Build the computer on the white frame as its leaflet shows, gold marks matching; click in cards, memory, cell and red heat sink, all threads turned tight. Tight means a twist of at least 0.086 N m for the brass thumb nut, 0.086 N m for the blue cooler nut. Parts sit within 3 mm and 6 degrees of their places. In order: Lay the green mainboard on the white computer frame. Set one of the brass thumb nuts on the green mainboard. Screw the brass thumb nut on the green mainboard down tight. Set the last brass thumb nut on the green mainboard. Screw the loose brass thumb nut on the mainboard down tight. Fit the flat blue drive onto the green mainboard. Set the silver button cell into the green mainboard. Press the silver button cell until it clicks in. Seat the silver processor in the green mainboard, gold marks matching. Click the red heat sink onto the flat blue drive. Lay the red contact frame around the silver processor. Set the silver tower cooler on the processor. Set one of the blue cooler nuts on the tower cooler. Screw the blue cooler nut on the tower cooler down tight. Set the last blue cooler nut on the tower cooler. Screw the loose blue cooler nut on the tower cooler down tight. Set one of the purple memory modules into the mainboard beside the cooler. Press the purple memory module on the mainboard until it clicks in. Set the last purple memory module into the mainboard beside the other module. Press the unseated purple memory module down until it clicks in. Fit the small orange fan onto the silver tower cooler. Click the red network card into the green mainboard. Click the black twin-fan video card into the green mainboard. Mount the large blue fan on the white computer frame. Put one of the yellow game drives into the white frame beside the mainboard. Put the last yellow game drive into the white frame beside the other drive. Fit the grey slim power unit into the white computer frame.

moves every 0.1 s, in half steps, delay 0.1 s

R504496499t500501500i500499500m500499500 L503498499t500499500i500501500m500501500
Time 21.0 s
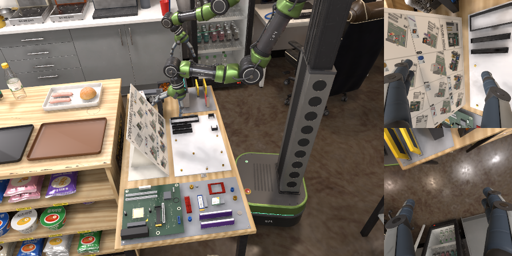C541 R477718689500600500401500512126t500425646i512574647m488574647e537632664 L461717546452588506587548489126t500575645i512426647m488426647e559660534

R502498501503502505500t500509500i500491500m500491500 L501492496499506502500t500491500i500509500m500509500
R499500504506504515500t500512500i500488500m500488500 L499484491501514504500t500488500i500512500m500512500
R498498512513512523500t500511500i500489500m500489500 L497468482499528510500t500489500i500511500m500511500
R497490520521524532500t500510499i500490499m500490499 L499454472499540515500t500489500i500511500m500511500
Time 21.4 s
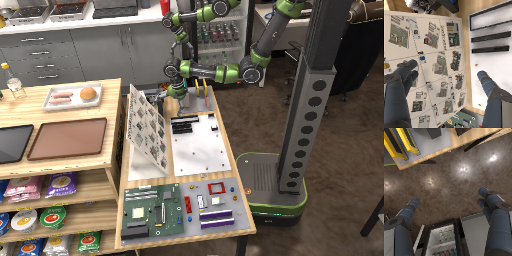C541 R477718690496600502401496514112t500435646i512563647m488563647e539634663 L461716545452587508586549485112t500565646i512436647m488436647e559660534

R496482532525542534500t500511500i500489500m500489500 L504438461496554518500t500489500i500511500m500511500
R494476544527560532500t500511500i500489500m500489500 L509426453492566518500t500489500i500511500m500511500
R495470553524572529500t500512500i500488500m500488500 L520420446487572519500t500489500i500511500m500511500
R501466555523580525500t500511500i500489500m500489500 L533418439482576517500t500497500i500503500m500503500
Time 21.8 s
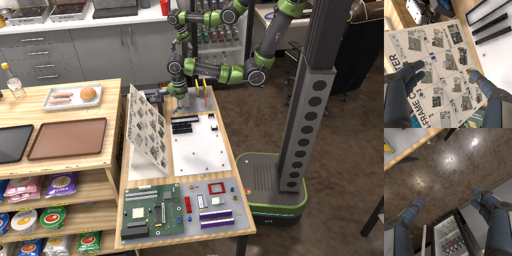C541 R475715696480596519410475536086t500448646i512551647m488551647e550645661 L462705539448583522572556458087t500552646i512449647m488449647e563661531

R511460550520582523500t500504500i500497500m500497500 L547420434477576513500t500483499i500513500m500513500
R523454544516584522500t500518498i500486499m500486499 L559422429473576510500t500499500i500501500m500501500
R537448535511584523500t500504500i500497500m500497500 L571426427471572505500t500484498i500513499m500513499
R547444528510586522500t500518497i500485498m500485498 L580430423468568502500t500503500i500499500m500499500
